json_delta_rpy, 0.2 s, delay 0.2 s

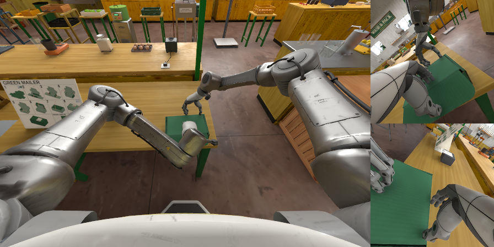R 666 -49 889, -16 -14 -98, 23 96 -17, 70, tips 11 7 134, 25 93 135, 7 93 135, -12 94 131. L 485 -30 907, 15 2 -99, -98 -9 -15, 68, tips 12 -9 134, 25 -94 136, 6 -93 135, -12 -94 131. Base. Head 0 52. Camera 132 -1 1462, 62 0 -79, 0 -100 0

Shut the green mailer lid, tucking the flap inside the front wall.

{"right": {"position": {"x": -0.5, "y": 0.4, "z": -0.3}, "grip": 0.66}, "left": {"position": {"x": 0.5, "y": -0.1, "z": -0.2}, "rotation": {"roll": -0.2, "pitch": 0.5, "yaw": 0.0}, "thumb": {"thumb_x": 0.5, "thumb_y": -3.9, "thumb_z": 0.1}, "middle": {"middle_x": 0.4, "middle_y": -0.7, "middle_z": 0.1}}}
